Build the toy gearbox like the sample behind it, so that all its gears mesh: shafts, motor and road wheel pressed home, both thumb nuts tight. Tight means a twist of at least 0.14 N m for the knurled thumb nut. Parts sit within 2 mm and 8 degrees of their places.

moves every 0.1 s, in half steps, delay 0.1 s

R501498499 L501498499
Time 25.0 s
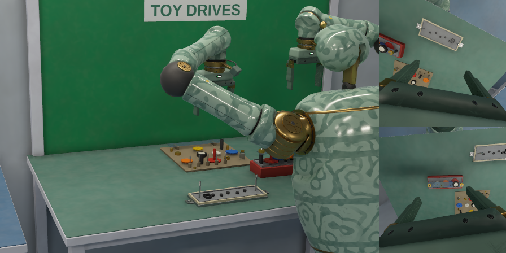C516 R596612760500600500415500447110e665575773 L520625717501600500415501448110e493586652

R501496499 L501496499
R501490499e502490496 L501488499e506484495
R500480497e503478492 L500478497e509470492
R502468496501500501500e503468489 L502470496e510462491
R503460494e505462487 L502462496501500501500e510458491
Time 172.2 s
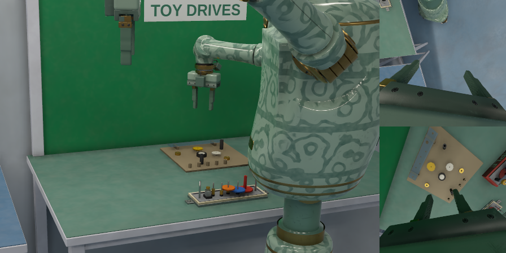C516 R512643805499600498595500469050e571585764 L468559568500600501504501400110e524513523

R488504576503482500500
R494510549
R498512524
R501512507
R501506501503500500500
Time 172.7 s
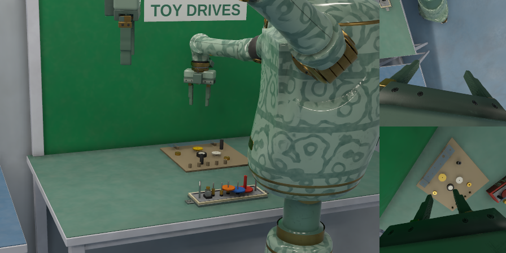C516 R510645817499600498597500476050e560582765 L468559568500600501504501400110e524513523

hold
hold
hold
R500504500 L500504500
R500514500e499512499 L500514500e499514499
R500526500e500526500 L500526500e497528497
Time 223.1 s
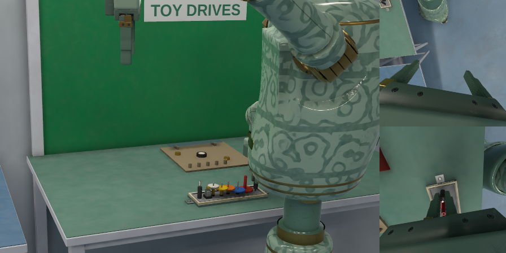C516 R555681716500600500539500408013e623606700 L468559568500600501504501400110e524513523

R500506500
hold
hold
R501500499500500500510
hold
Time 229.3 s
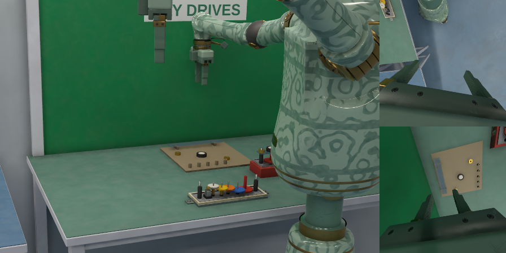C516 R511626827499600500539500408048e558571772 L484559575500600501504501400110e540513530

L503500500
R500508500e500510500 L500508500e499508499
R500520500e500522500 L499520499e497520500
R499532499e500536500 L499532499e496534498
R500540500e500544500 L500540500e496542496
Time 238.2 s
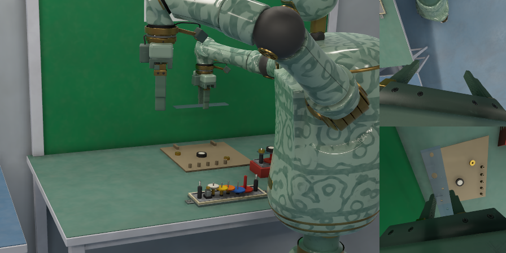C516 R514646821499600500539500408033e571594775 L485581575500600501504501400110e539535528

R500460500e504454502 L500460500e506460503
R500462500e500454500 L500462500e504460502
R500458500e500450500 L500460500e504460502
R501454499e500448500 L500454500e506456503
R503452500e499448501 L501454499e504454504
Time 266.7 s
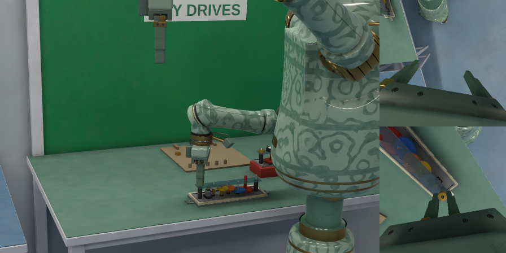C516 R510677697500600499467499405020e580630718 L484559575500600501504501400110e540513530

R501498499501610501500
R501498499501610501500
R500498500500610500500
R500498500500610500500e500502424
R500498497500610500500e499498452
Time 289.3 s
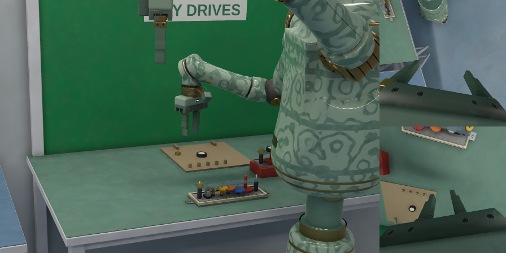C516 R501649748500600499437499423037e572611751 L484559575500600501504501400110e540513530

R483476603500470500500e481478520
R486480603500470500500e474482513
R486482603501470501500e468482510
R484484604501470501500e461478508
R484486604501470499500e454474509
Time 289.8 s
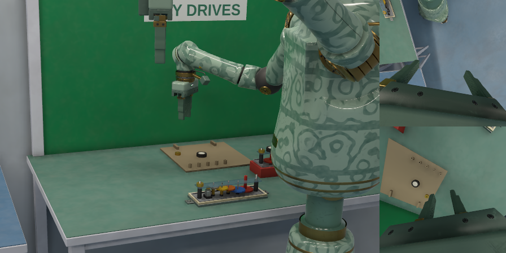C516 R496644776499600498461498408037e564605756 L484559575500600501504501400110e540513530

R484488604501470499500
R486494600503470500500
R486500591503472500500
R490508566503482500500
R494512541
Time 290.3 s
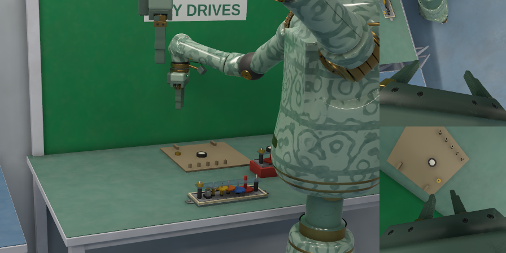C516 R492643801500600498484498401037e551593759 L484559575500600501504501400110e540513530

R498514518
R498510504
R499506499
hold
hold
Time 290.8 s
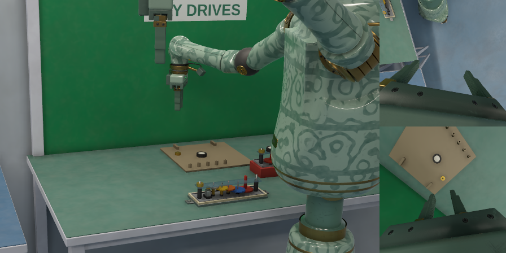C516 R491645803500600499484499401037e549592759 L484559575500600501504501400110e540513530

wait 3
R501508499 L500506500
R501520499e500520500 L500520500e499520499
R500534500e499538501 L500534500e497536497
R500546500e500546503 L499546499e496546496
R499550501e500544503 L499550499e495546494
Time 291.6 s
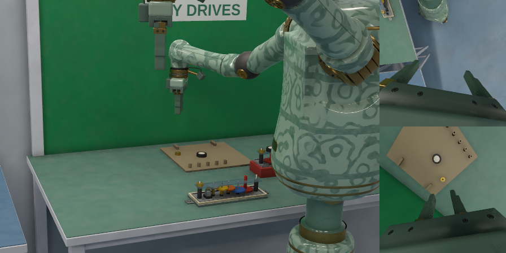C516 R491651803500600499484499401037e549599759 L484565575500600501504501400110e540520529

R500548500e500544503 L500548500e495546494
R503542500e500544503 L503542500e494542497
R503536500e501542504 L501536499e496538498
R500536500e501540504 L500536500e496538498
R500538500e501540504 L500538500e494540497
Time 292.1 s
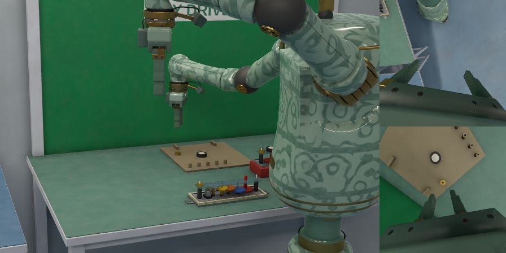C516 R491663803500600499484499401037e549611760 L484577575500600501504501400110e538531528

R500536500e501540504 L500536500e494538497
R500534500e503538506 L501536499e496536498
R501536499e503538506 L503538500e496538496
R501536499e503538506 L503534500e496538496
R500534500e504536507 L501534499e494536497
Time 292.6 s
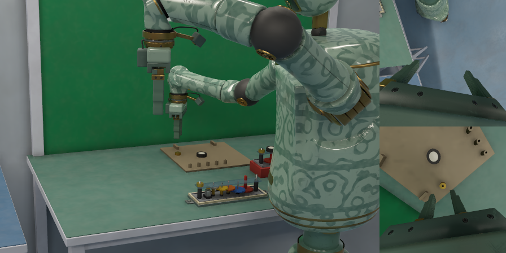C516 R491673803500600499484499401037e550621761 L484588575500600501504501400110e537542526

R501534501e505534509 L501534499e496536496
R500526500e508530512 L503526500e497532497
R501514499e509520513 L504514502e500524500
Re507506510
hold
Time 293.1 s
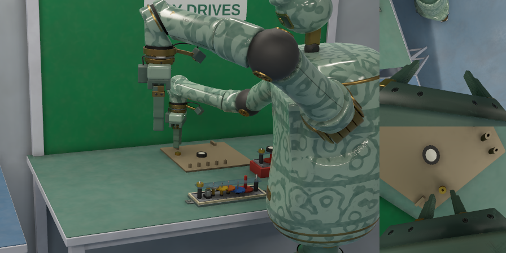C516 R491680803500600500484500401037e552628764 L484594575500600501504501400110e537549526

hold
hold
hold
R501510499
R504522499
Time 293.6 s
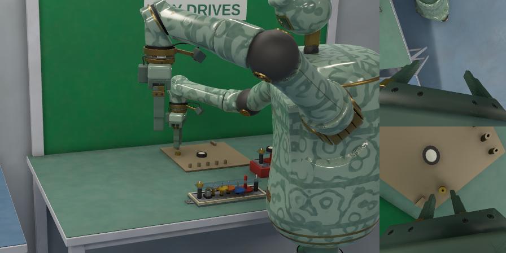C516 R491680803500600499484499401037e552627764 L484594575500600501504501400110e537549526

R503532500
R500534500
R499524499
R500514500
hold
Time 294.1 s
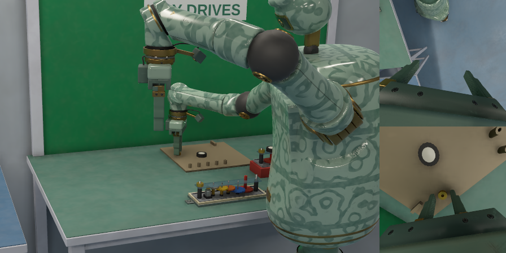C516 R491687803500600499484499401037e551629762 L484594575500600501504501400110e537549526

hold
hold
R501500499500500500464
hold
hold
hold
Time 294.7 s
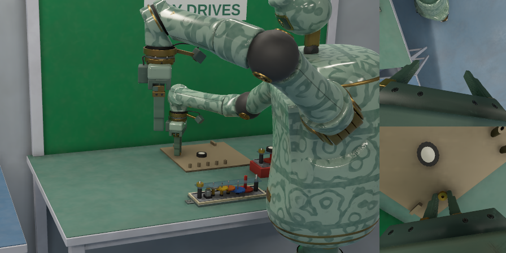C516 R492688803500600499484499401020e551630762 L484594575500600501504501400110e537549526

hold
hold
R501496501 L501496499
R500486500e501484501 L503484500e504486502
R500470500e501466501 L503470500e507470502
R501456501e501454501 L504458499e507458505
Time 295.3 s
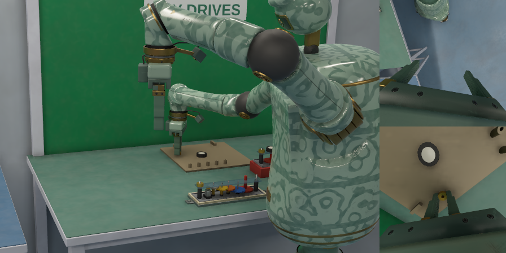C516 R491686803500600499484499401020e552626762 L484592575500600501504501400110e538545526

R503448500e504452502 L503450497e508454506
R501450499e504454502 L501450499e508454506
R500456500499500501500e501456499 L500458500e505458506
R500460500e499456499 L500460500e504460504
R500462500e497458497 L500462500e504462502
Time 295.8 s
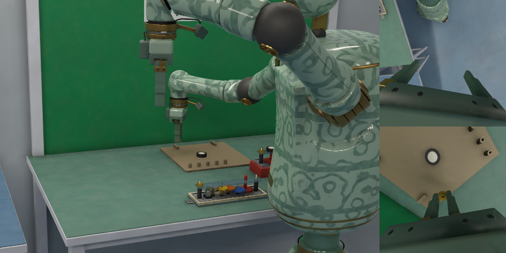C516 R492673803499600499484499401020e552613763 L485579575500600501504501400110e539533528

R501462499e499460496 L500462500e504462502
R501460499e499458496 L500462500e504460502
R500456500e497454497 L500458500e506458503
R501460501e497456497 L501460499e504460502
R501462501e497458497 L501462499e504462502
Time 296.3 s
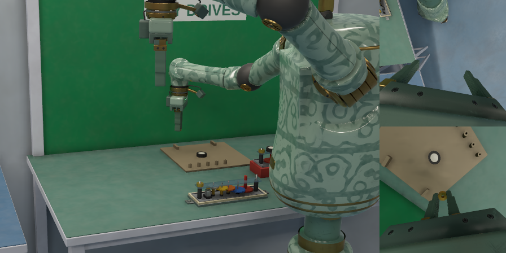C516 R491662803499600499484499401020e551602762 L485568575500600501504501400110e540523529

R500462500e497460497 L500462500e503462503
R500462497501500499500e496460496 L500462500e503462503
R501468499e495460494 L500468500e501464501
R500478500e493466493 L500480500e499472499
R500492500
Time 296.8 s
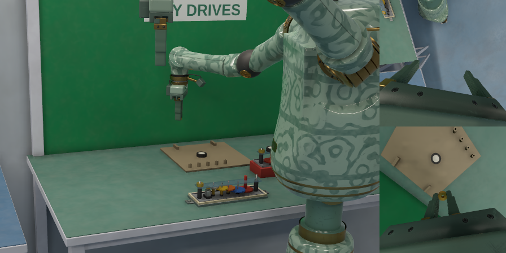C516 R492653803500600499484499401020e550591760 L484559575500600501504501400110e540513530

hold
L499500499
hold
hold
R509496489
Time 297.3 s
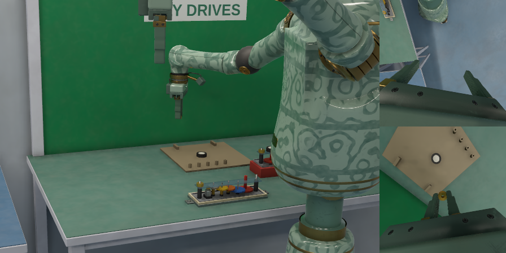C516 R491653803500600499484499401020e550591760 L484559575500600501504501400110e540513530

R518498475500494500500
R535500455500464500500
R548500434499430499500 L503498500
R557502418499414499500
R563502409497412500500e596514507
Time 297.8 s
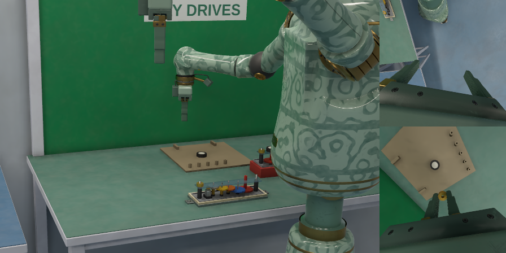C516 R500653792500600501518501402020e570597764 L484559575500600501504501400110e540513530

R566504407496412498500e589514500
R566506407497412497500e580512492
R565506408499412499500e573510488
R565506408499412499500e570510485
R565508408499412499500e566512480
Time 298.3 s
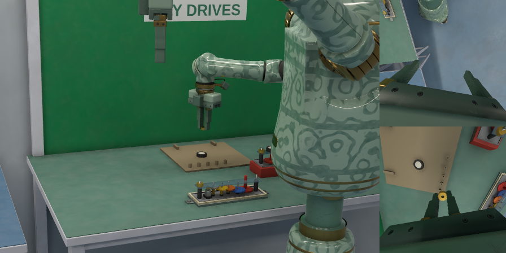C516 R518654767500600501584501446020e592600762 L484559575500600501504501400110e540513530

R563508409499412499500e562510476
R563508409499412499500e558508474 L500498500
R565510408499412499500e556506473
R565514408497414500500e555506471
R563516409497414500500e552504471
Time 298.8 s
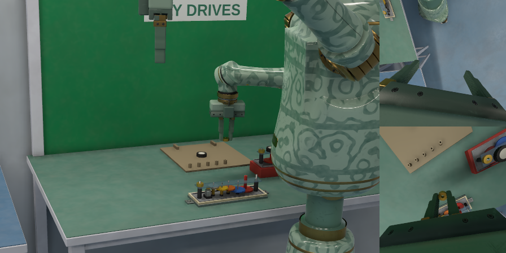C516 R535657743500600501597500525020e609602755 L484559575500600501504501400110e540513530

R563518409499414499500e546500474
R563522412499414499500e542498475
R557532418499414499500e535498479
R550540427497420500500e525498483
R535542452497448500500
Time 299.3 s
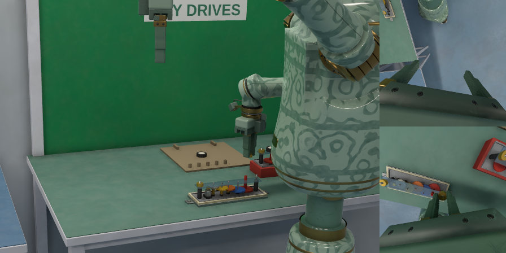C516 R552664720500600500549500587020e619602749 L484559575500600501504501400110e540513530

R518538478
R506526492
R501514499
hold
hold
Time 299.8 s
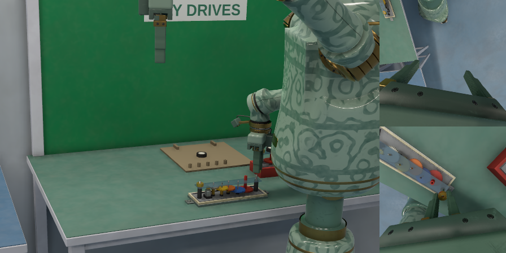C516 R556671715500600499536501593020e620603747 L484559575500600501504501400110e540513530

hold
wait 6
R500502500
R499506501
R499510501
R499510501
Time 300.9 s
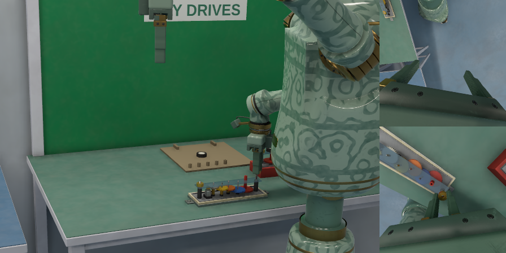C516 R555673716500600499536501593020e620603746 L484559575500600501504501400110e540513530

R500510500
R500510500
R500510500
R501510499e505506490
R501510499
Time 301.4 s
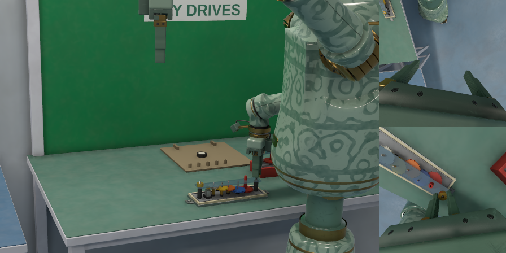C516 R555676716500600499536501593020e620604745 L484559575500600501504501400110e540513530

hold
R500500500
hold
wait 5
R500500500500546500505
R500500500500592500500e530530429
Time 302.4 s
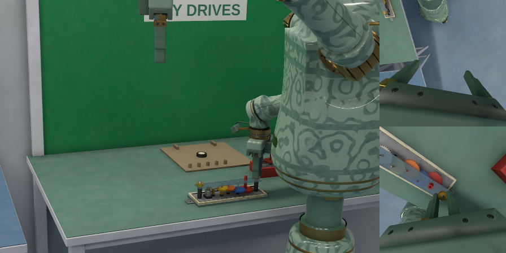C516 R555676716500600499548501588020e621606743 L484559575500600501504501400110e540513530

R500500500500610500500
R500500500501610499500e526538401
R500500500501610499500
R500500500501610499500e507532393
R500500500501610499500
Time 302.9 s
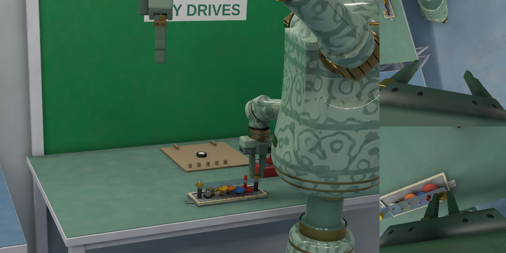C516 R555676716500600499600500504020e628615716 L484559575500600501504501400110e540513530

R500500500501610499500
R500500500500610500500e479520389
R500500500500610500500e478514408
R501500499501610499500e489506461
R501500499501610499500e498502491
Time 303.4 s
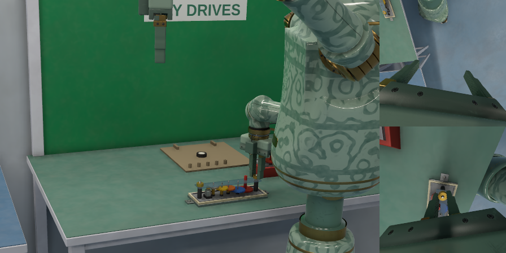C516 R555676716500600499555500416020e624619694 L484559575500600501504501400110e540513530

R500500500500610500500e500500503
R500500500500610500500e501500504
R500500500500612500500e500500503
R500500500500612500500e503498506
R501500499500610500500e501500501
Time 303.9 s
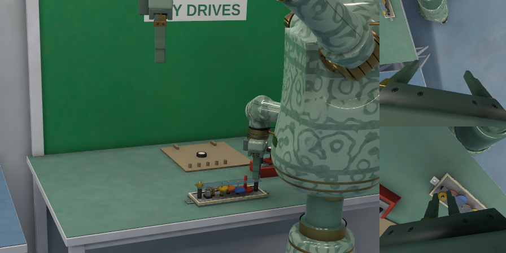C516 R555677716500600499455499411020e624619694 L484559575500600501504501400110e540513530

R501500499500610500500e500500497
R501500499500612500500e499500496
R500500500500612500500e501498504
R499500499500610500500e499500501
R499500499500602500500e500500503
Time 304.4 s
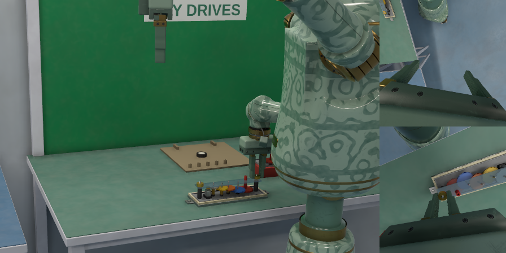C516 R555677716499600499400499493020e625619694 L484559575500600501504501400110e540513530

R500500497500566500500e500500503
hold
hold
hold
R500500500499496499510
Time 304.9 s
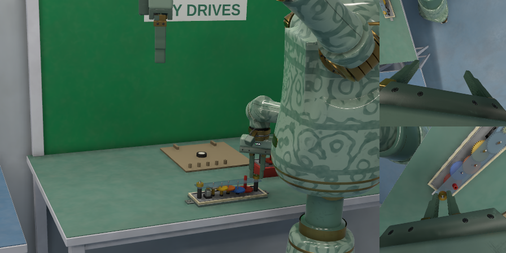C516 R555677716499600500402499522020e625619694 L484559575500600501504501400110e540513530

R500500500499486499508
R500500500500452500500
R500500500500414500500
R501500501500398500500e518478606
R501500501499396501500
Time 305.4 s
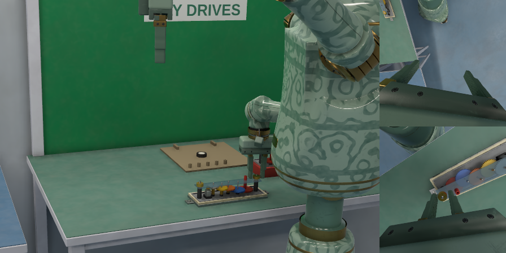C516 R555677716500600500405500468028e627617709 L484559575500600501504501400110e540513530

R500500500499394501500
R501500499499396499500
R501500499499396499500
R501500501499396501500
R501498501499396501500
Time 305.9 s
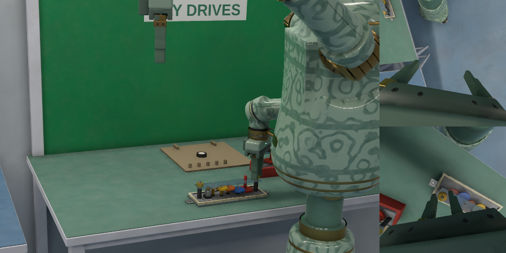C516 R555677716500600500474499403028e624608736 L484559575500600501504501400110e540513530

R500498500500396500500
R500500500500396500500
R500500500499396499500e456468565
R500498500499396499500
R500498500499396501500
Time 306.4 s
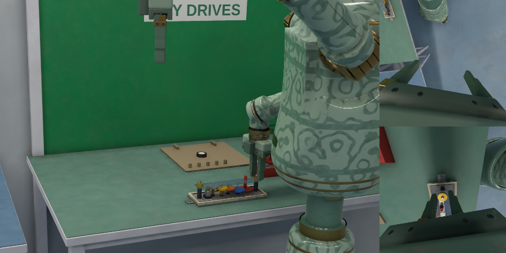C516 R555677716500600500566500425028e612599755 L484559575500600501504501400110e540513530

R500500500499396501500
R500500500500396500500e450472540
R499498501500396500500
R500498500499396499500
R501500501499396499500e459478524
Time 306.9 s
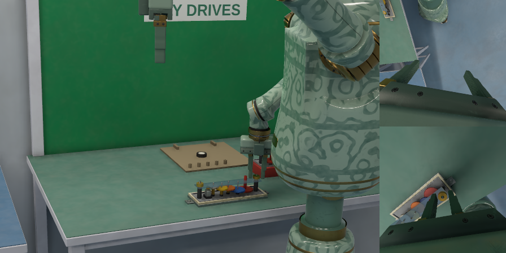C516 R555677716500600500599500513028e598591766 L484559575500600501504501400110e540513530

R501500501500396500500
R500500500499396501500
R500498500499396501500
R500498500500396500500
R500500500500404500488
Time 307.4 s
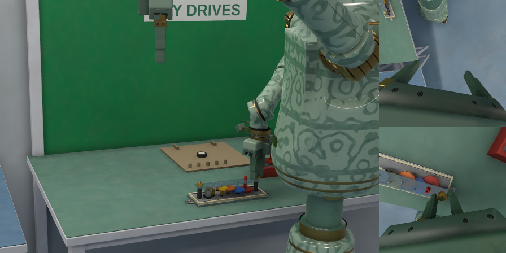C516 R555677716500600500544500590028e589587770 L484559575500600501504501400110e540513530

R500500500500442500500
R501500501500490500500
R501500499500548500500e517508495
R501500499500590500494
R501500499500608500500
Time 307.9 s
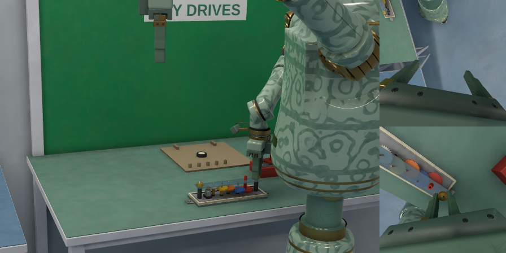C516 R555677716499600500552501585020e590587769 L484559575500600501504501400110e540513530

R501500501500610500500e533516486
R500500500500610500500
R501500499500610500500
R501500499500612500500e545524475
R501500499500612500500
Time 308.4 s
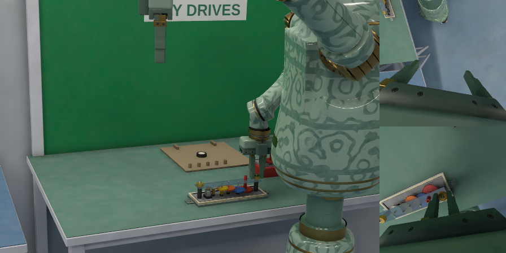C516 R555677716500600500600500498020e600592765 L484559575500600501504501400110e540513530

R501500499500610500500e554530461
R501500499500610500500
R500500500500610500500
R500500500500610500500e552536441
R500500500500610500500
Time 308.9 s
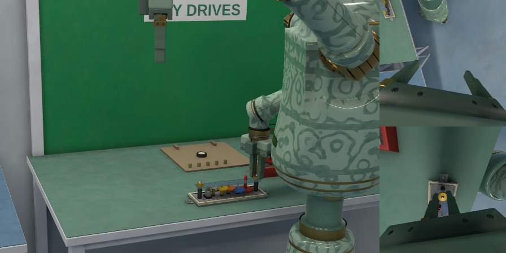C516 R555677716500600499549500413020e614601753 L484559575500600501504501400110e540513530

R501500499500610500500
R500500497500610500500
R500500497500610500500
R500500500500610500500
R500500500500610500500e523536398
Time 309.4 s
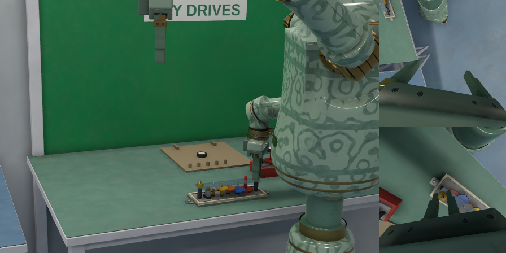C516 R555677716500600499450499413020e626610731 L484559575500600501504501400110e540513530

R499500499500610500500
R499500499500610500500
R499498499500610500500
R499498499500610500500
R500500500500610500500e479516403
